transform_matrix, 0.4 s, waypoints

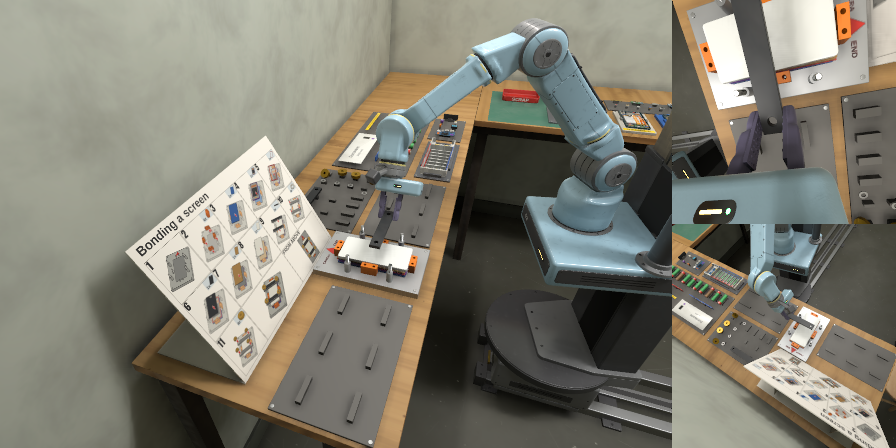R 612 248 81, 10 48 -87, 98 -19 0, 23. Base. Camera 582 1012 619, 15 -79 -60, -99 -17 -3
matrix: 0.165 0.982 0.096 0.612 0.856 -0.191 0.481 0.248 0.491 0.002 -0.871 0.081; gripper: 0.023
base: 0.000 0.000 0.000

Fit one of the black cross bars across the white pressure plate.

matrix: 0.167 0.982 0.093 0.574 0.851 -0.191 0.489 0.290 0.498 -0.002 -0.867 0.071; gripper: 0.015
